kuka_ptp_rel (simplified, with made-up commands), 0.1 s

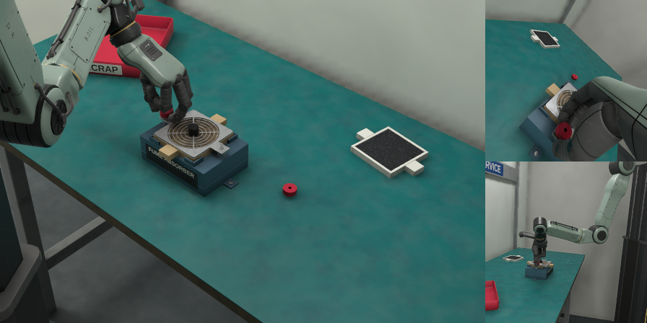R joints -1 11 93 -38 -111 97, 513 -118 100, 0 0 -100, -31 -95 -1, 32, tips 19 31 149, 31 82 150, 8 81 149, -13 48 80. Torso joints 834. Base. Camera -693 -530 992, 76 16 -63, 21 -98 1

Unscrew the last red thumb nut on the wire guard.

PTP_REL {A1 -0.03, A2 -0.54, A3 0.74, A4 -0.14, A5 0.83, A6 -1.47}
GRIP(22.6)
SET_thumb({thumb_x 0.0, thumb_y 1.5, thumb_z 0.0})
SET_index({index_x 0.0, index_y -1.7, index_z 0.0})
SET_middle({middle_x 0.0, middle_y -1.0, middle_z 0.0})
